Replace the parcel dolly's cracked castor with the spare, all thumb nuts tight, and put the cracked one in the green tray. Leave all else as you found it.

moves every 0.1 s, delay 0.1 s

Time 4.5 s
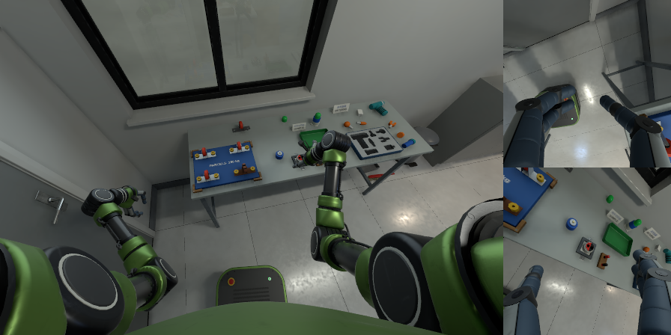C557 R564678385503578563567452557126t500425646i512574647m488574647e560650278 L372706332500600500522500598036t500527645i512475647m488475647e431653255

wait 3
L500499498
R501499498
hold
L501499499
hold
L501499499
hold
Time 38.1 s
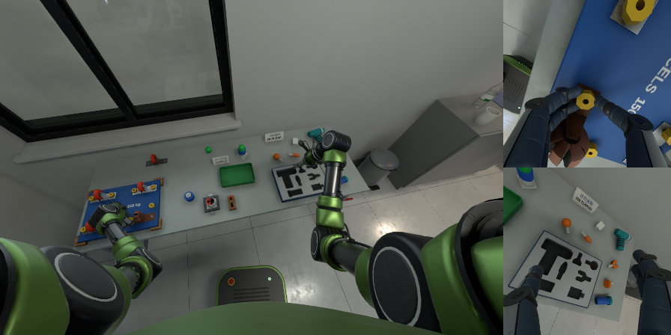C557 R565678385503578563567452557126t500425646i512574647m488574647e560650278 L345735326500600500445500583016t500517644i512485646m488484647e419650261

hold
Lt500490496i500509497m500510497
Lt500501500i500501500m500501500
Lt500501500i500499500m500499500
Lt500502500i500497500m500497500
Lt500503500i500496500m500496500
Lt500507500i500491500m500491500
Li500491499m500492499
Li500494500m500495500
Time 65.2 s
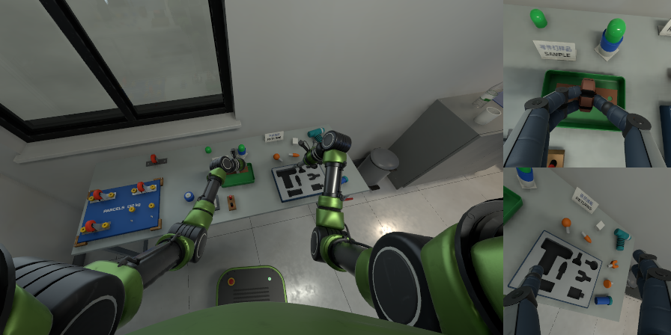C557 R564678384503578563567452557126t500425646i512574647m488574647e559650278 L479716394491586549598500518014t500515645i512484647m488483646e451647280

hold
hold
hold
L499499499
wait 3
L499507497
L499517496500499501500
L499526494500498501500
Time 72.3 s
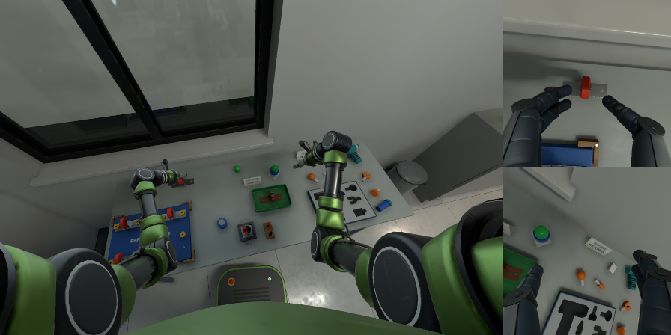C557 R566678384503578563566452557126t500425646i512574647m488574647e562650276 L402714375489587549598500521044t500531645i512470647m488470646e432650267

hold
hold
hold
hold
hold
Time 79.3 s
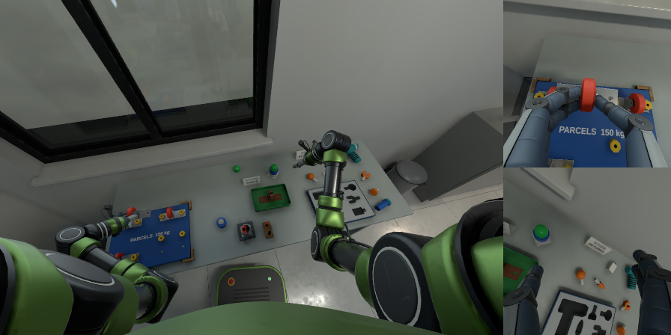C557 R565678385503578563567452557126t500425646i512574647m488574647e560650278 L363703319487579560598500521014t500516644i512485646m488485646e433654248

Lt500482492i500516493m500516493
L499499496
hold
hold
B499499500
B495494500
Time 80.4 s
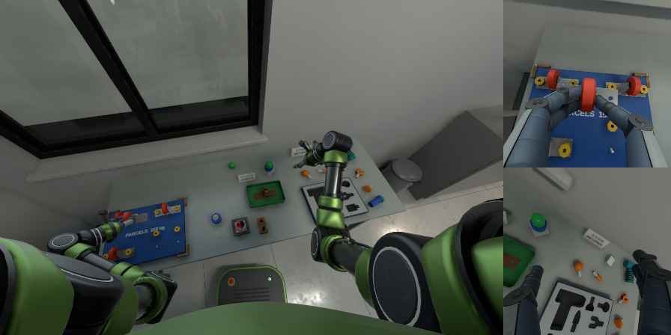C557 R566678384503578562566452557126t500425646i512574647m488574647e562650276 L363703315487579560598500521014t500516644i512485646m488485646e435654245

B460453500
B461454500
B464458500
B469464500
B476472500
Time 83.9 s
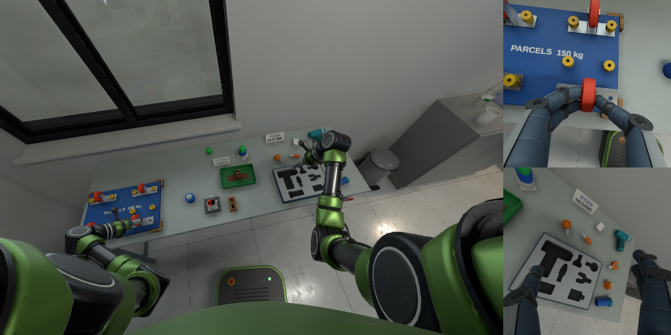C557 R565678385503578563567452557126t500425646i512574647m488574647e560650278 L361719320489587548597500523014t500517644i512485646m488485646e426653251

L497510510501499500500
L499509504
L501508500
L501508499
L501507499
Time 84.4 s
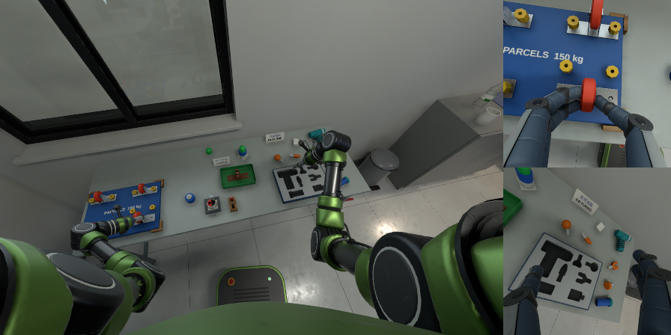C557 R565678385503578563567452557126t500425646i512574647m488574647e560650278 L360723324489587549597499524014t500517644i512485646m488485646e423652254

hold
hold
hold
hold
L501500499t500491497i500509497m500509497
Lt500501500i500501500m500501500
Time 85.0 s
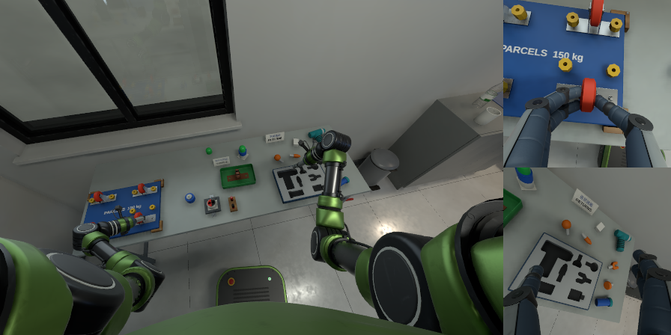C557 R565678385503578563567452557126t500425646i512574647m488574647e560650278 L359725324489587549597499524014t500517644i512485646m488485646e422652254

Lt500501500i500498500m500499500
Lt500502500i500497500m500497500
Lt500503500i500496500m500496500
L500499499t500508500i500491500m500491500
hold
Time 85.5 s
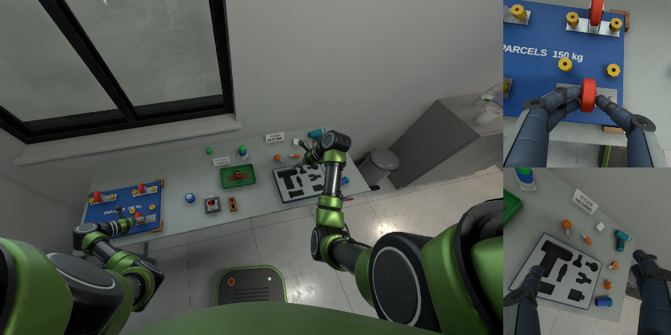C557 R565678385503578563567452557126t500425646i512574647m488574647e560650278 L359725324489586549597499524022t500521645i512482646m488481646e422652254

hold
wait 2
Lt500500501i500499500
hold
L501494497
L502485493
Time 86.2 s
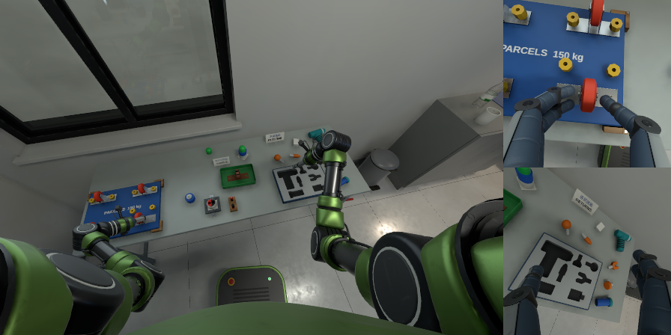C557 R565678385503578563567452557126t500425646i512574647m488574647e560650278 L359725324489586549597499524036t500527646i512474646m488474647e422652254

L502477492499497499500
L500474494498492497500
L497477499497486495500
L494485504497482494500
L492492508496479494500
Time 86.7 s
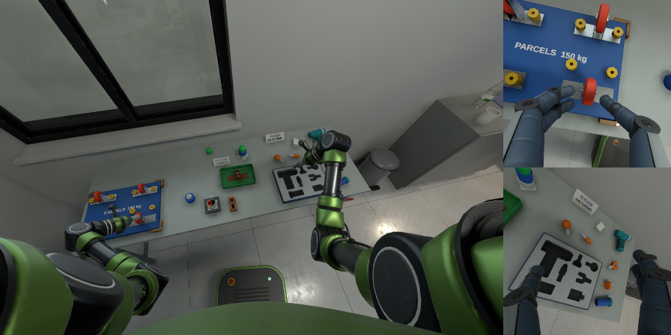C557 R565678385503578563567452557126t500425646i512574647m488574647e560650278 L359716322487588545594497534036t500527646i512474646m488474647e425653252

L491497509496478493500
L491498510496478493500
L491499510496478493500
L491499511496478493500
L491498511496478493500
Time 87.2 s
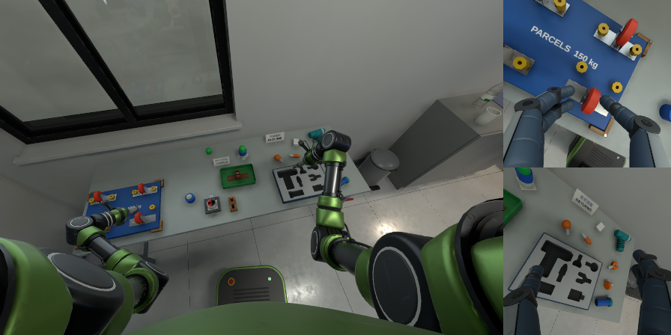C557 R565678385503578563567452557126t500425646i512574647m488574647e560650278 L355716326483592535578491561036t500527646i512474646m488474647e425652253

L491498511496478494500
L491499511496479494500
L491499510496479493500
L491499510496478493500
L491499511496478493500
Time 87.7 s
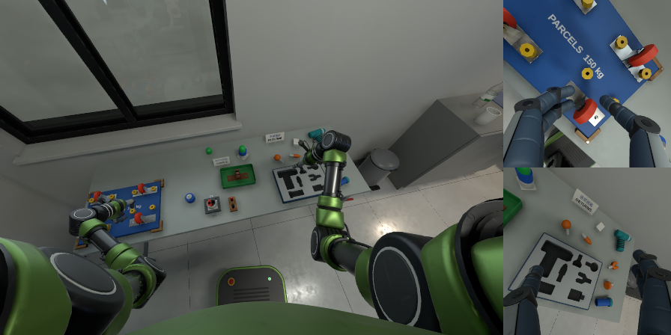C557 R565678385503578563567452557126t500425646i512574647m488574647e560650278 L351716330484596523555489583036t500527646i512474646m488474647e423651256

L491499511496478494500
L491499511496478493500
L490498511496478493500
L490499510496478493500
L491501509496479494500
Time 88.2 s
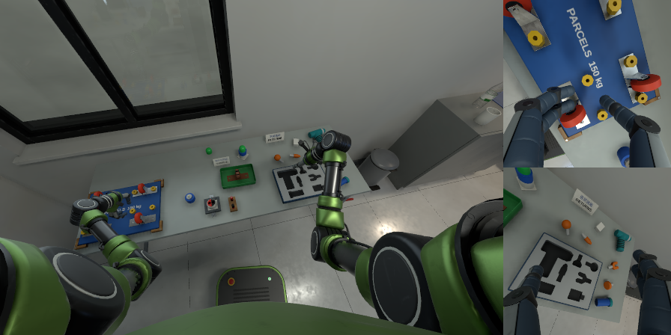C557 R565678385503578563567452557126t500425646i512574647m488574647e560650278 L347716335488599513524491597036t500527646i512474646m488474647e419650260

L492504509496479494500
L494508507496479494500
L495514505496478493500
L498520502496479493500
L499523501496482494500
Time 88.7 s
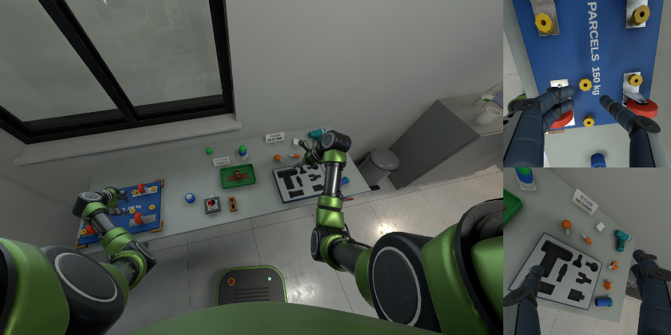C557 R565678385503578563567452557126t500425646i512574647m488574647e560650278 L344719338496600504493496600036t500527646i512474646m488474647e415647265

L500524500497487496500
L500519499
hold
hold
hold
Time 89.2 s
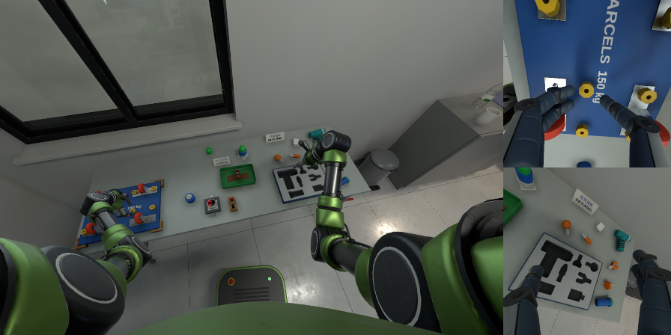C557 R565678385503578563567452557126t500425646i512574647m488574647e560650278 L344728338500600500478500598036t500527646i512474646m488474647e411645269

hold
L501507499
L500514500
L500520500
L500520500
L501515499
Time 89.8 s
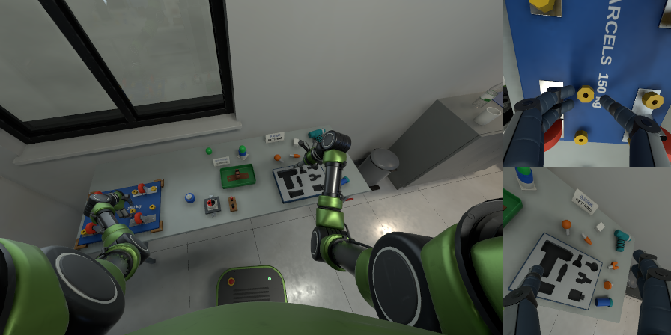C557 R565678385503578563567452557126t500425646i512574647m488574647e560650278 L344732338500600500479500598036t500527646i512474646m488474647e410644270

L501507499500499501500
hold
hold
L501498499500500500500
hold
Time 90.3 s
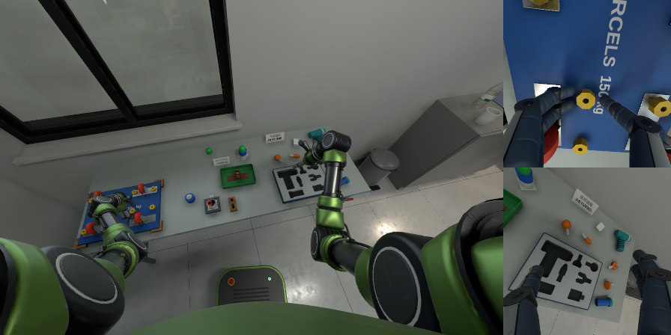C557 R565678385503578563567452557126t500425646i512574647m488574647e560650278 L344735338500600500478500597036t500527646i512474646m488474647e409643271

hold
L500499499t500494500i500505500m500505500
hold
Lt500494500m500505500
L501499499t500494500i500505500m500505500
Lt500494500i500505500m500505500
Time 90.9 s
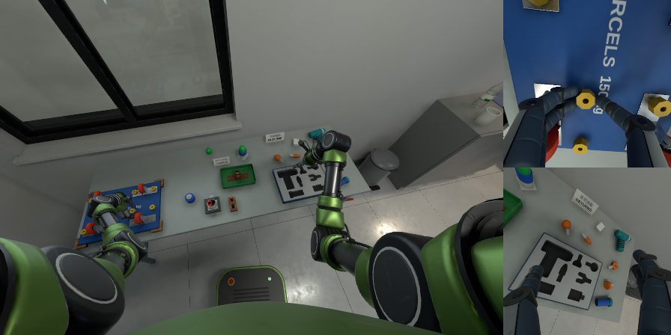C557 R565678385503578563567452557126t500425646i512574647m488574647e560650278 L344735338500600500478500598025t500521646i512479646m488479647e408643271

Lt500494500m500505500
Lt500500499i500501500m500500499
Lt500495498i500503499m500504499
Lt500491496i500506498m500507498
Lt500488495i500508497m500510497
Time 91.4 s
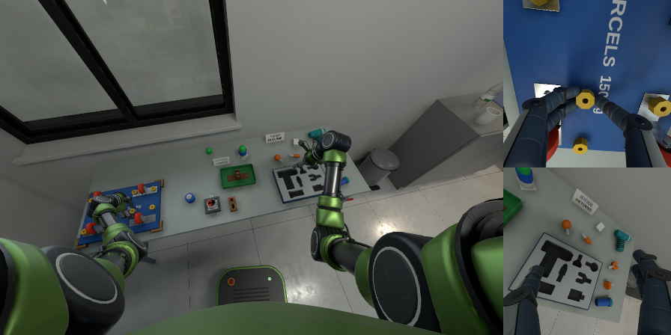C557 R565678385503578563567452557126t500425646i512574647m488574647e560650278 L344735338500600500478500598019t500518646i512481647m488481647e408643271

L501495498t500489496
L501488496500498500500
L503485490500495500500
L505487480501490500500
L507492472501485500500
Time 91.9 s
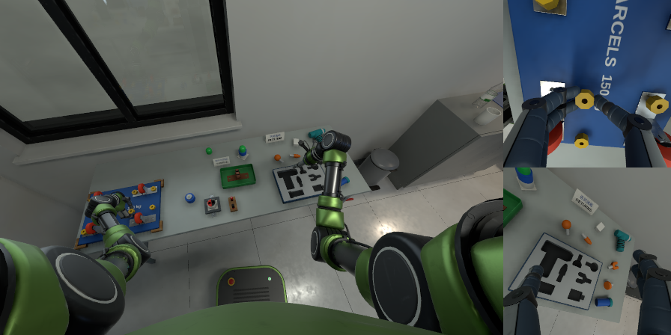C557 R565678385503578563567452557126t500425646i512574647m488574647e560650278 L344732336500600500475500597018t500516645i512482646m488481647e411644269

L508496467500483500500
L508498470500484500500
L507499475500487500500
L504500483500491500500
hold
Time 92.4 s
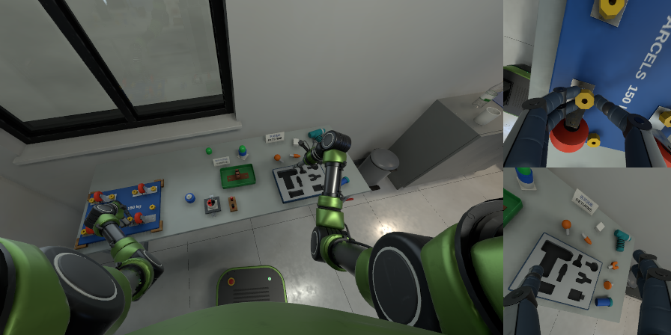C557 R565678385503578563567452557126t500425646i512574647m488574647e560650278 L347731325500600501455500589018t500516645i512482646m488481647e420650260

hold
L501499498
hold
hold
L500501500497500498500
L500504500495500496500
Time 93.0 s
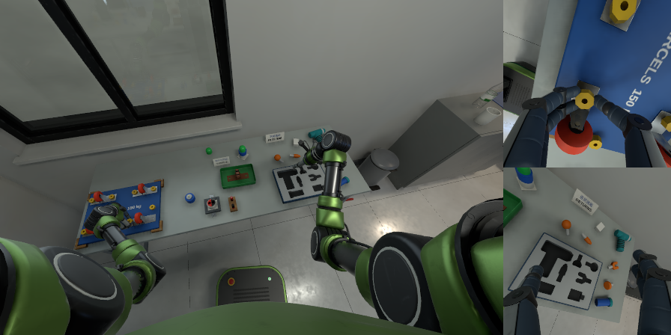C557 R565678385503578563567452557126t500425646i512574647m488574647e560650278 L347731324500600500452500588018t500516645i512482646m488481647e422651259

L500504501495500496500
L500504500
L501504499
L500503499500501500500
L501502499500507500500
